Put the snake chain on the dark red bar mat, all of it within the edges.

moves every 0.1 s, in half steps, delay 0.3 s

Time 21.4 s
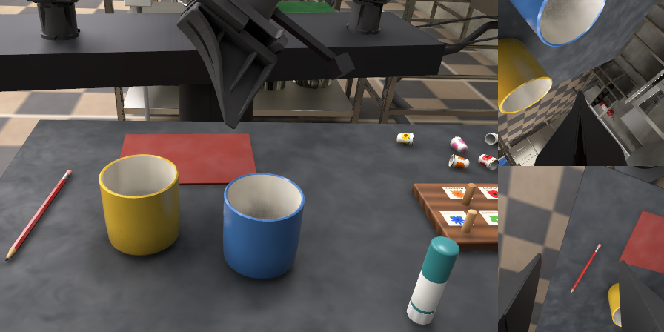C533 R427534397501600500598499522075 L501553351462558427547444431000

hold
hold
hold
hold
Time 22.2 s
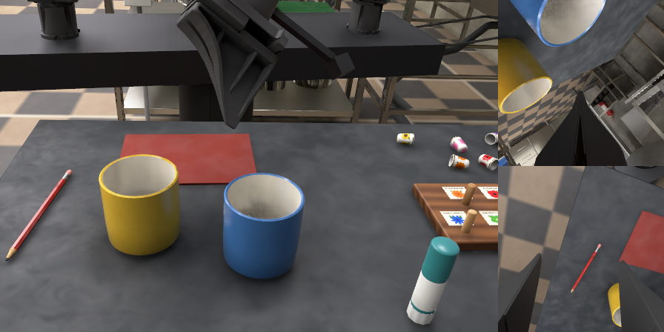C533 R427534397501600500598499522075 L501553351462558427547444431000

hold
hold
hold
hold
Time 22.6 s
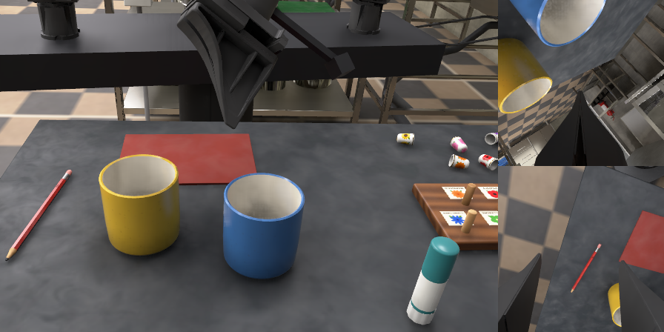C533 R427534397501600500598499522075 L501553351462558427547444431000

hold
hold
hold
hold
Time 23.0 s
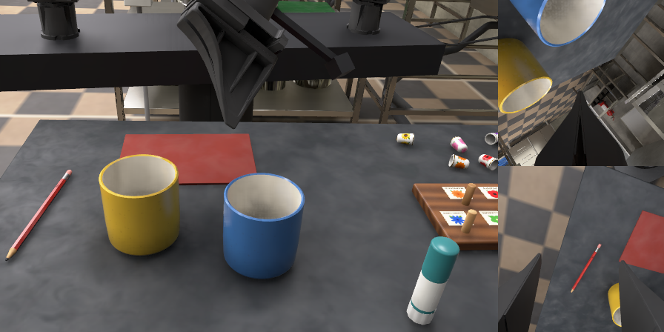C533 R427534397501600500598499522075 L501553351462558427547444431000

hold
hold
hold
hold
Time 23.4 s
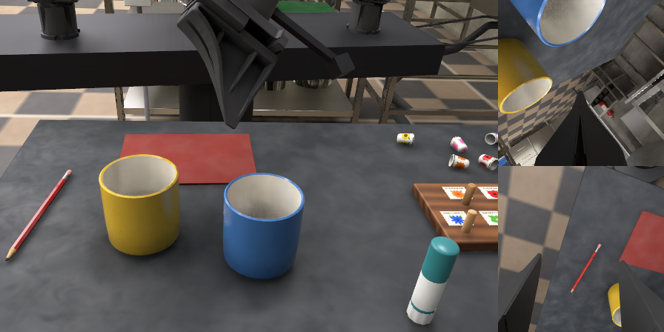C533 R427534397501600500598499522075 L501553351462558427547444431000

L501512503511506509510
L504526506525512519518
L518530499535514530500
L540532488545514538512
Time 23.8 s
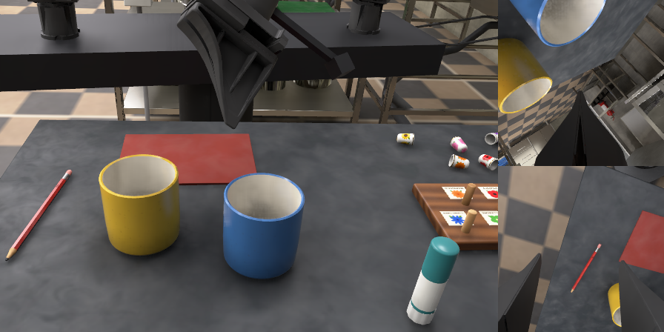C533 R427534397501600500598499522075 L501553351462558427547444431000

L556530474549512544500
L564534470552512547506
L560540475553512550500
L553544483553514550500
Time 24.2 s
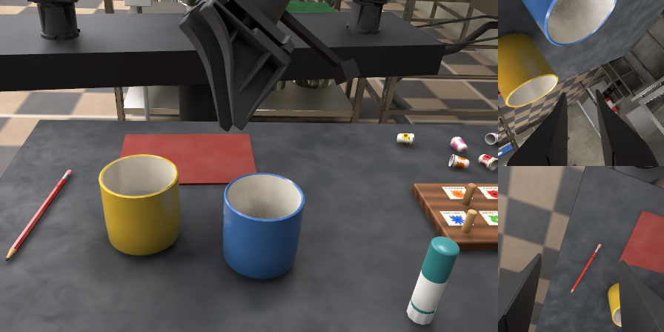C533 R427534397501600500598499522075 L503554350455560434547453425030

L543546485549514548500
L537546485544512544500
L526546489537510537500
L519544497529506529500
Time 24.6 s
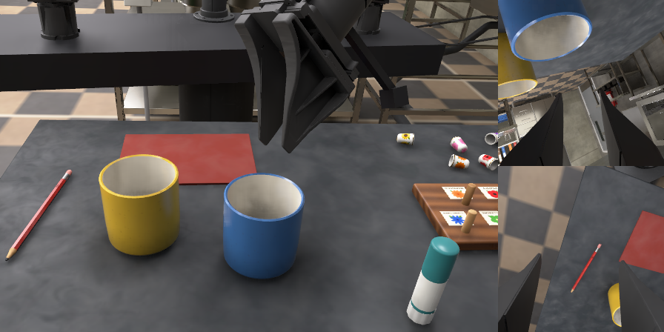C533 R427534397501600500598499522075 L513555342442559444552474419036

L508540506
L499532513518504514500
L494522510
hold
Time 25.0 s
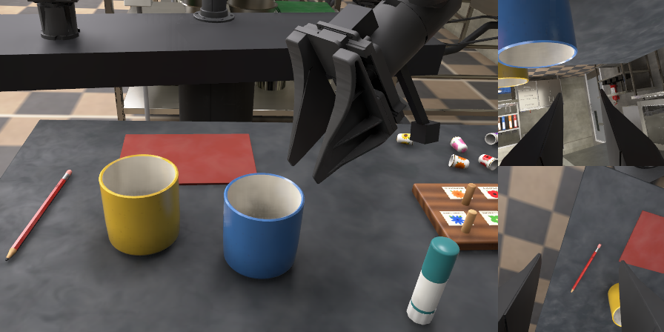C533 R427534397501600500598499522075 L519559337432556453552493415036

L490512502
L477516499508502506500
L458526496511504505500
L448534489508504506500
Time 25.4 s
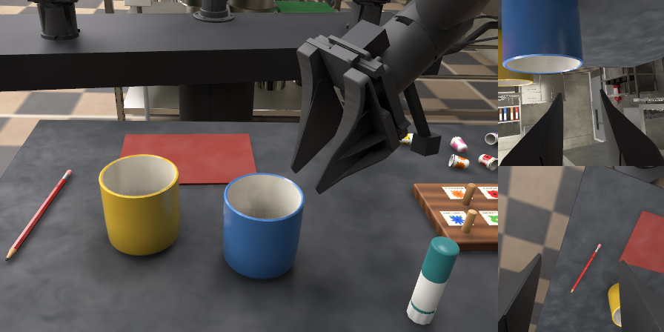C533 R427534397501600500598499522075 L520561338429555457551500414036

L443546485507506505500
L445570492
L455590499
L471602503510502502500
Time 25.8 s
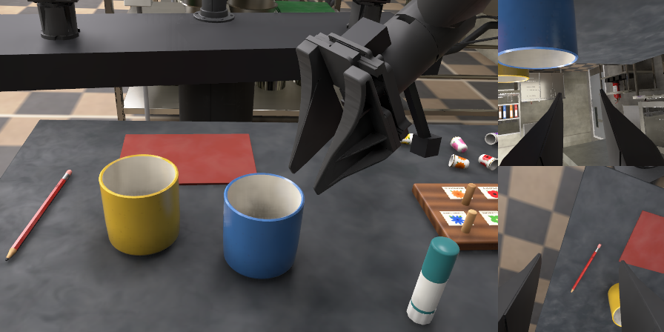C533 R427534397501600500598499522075 L518560336428554457551499414036

L482602506
L488588502506498500500
L490574502
L490562504504498500500
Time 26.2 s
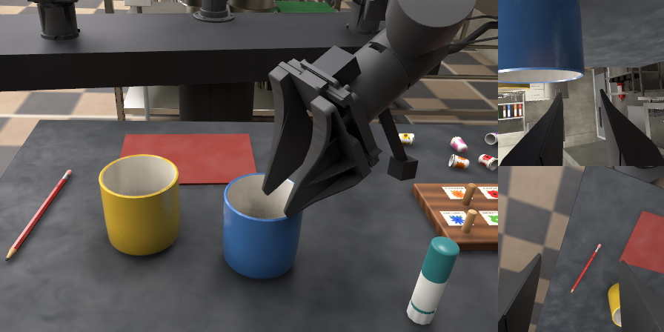C533 R427534397501600500598499522075 L512567335426554459549501413036

hold
hold
L492544508507498499464
hold
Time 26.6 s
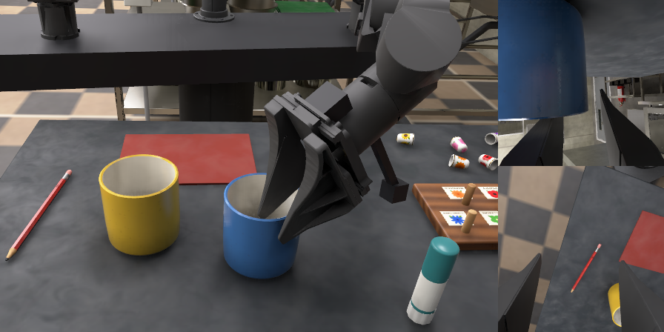C533 R427534397501600500598499522075 L511574335426554459549502413036

hold
L494542510507500499500
hold
hold
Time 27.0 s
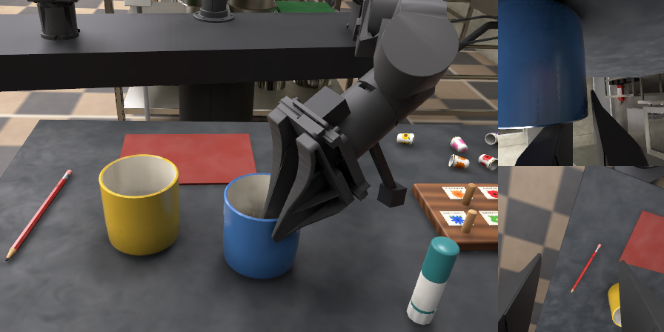C533 R427534397501600500598499522075 L511575334426554459550502413009

hold
hold
L493494497498498499500
L493448484488496497500
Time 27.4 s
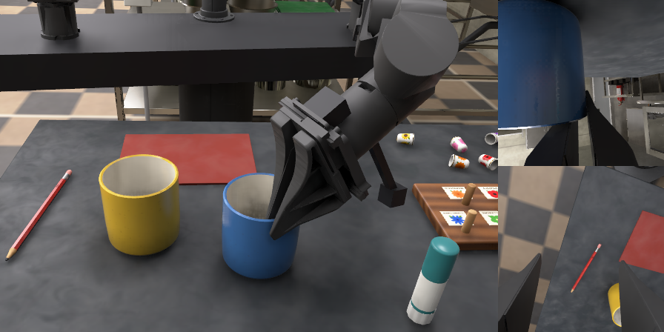C533 R427534397501600500598499522075 L511575334427554459550501413009

L492410484474494489500
L488378488463492478500
L482360501454488466500
L472346515446488458500
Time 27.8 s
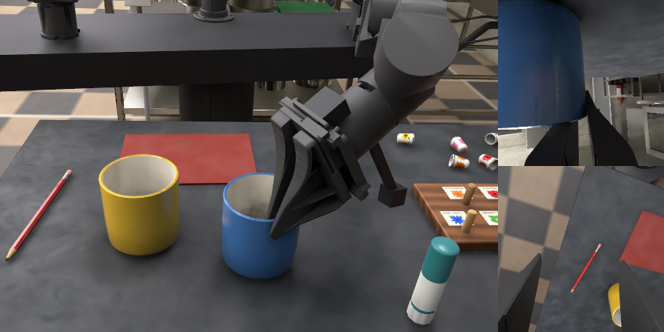C533 R427534397501600500598499522075 L511575334427554459550501413009

L461346525440488451500
L458352533439486449500
L461368542440484447500
L469386550443480444500
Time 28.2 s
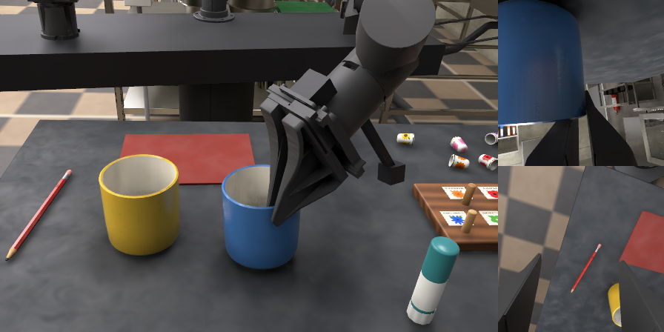C533 R427534397501600500598499522075 L511571338435561454553492415008

L476406559448478444500
L481420566450476443500
L482426570452476443500
L481426572452476443500
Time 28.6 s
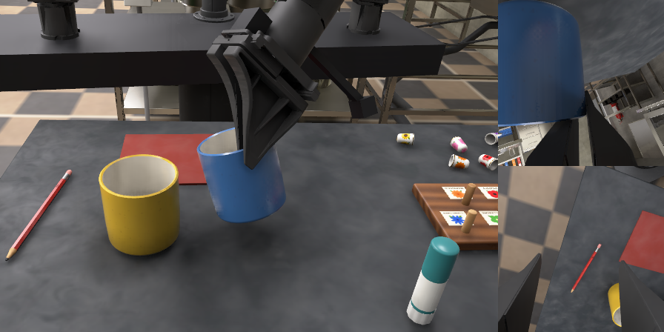C533 R427534397501600500598499522075 L504561348451565443549467420008

L479426571454478444500
L481430568456478443500
L486444566459480442500
L489460563464482440500
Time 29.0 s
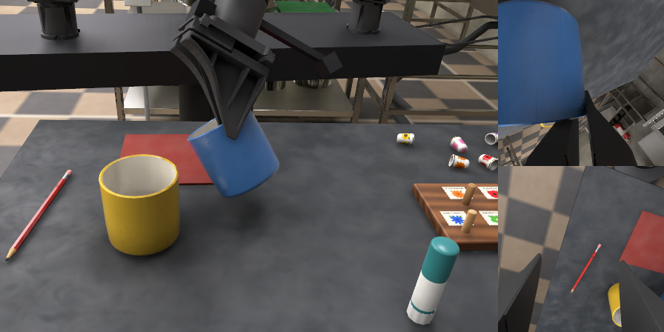C533 R427534397501600500598499522075 L500562362472570434541447426008

L488470560466484436500
L486482559468484431500
L486500555470486425500
L484512550472486421500
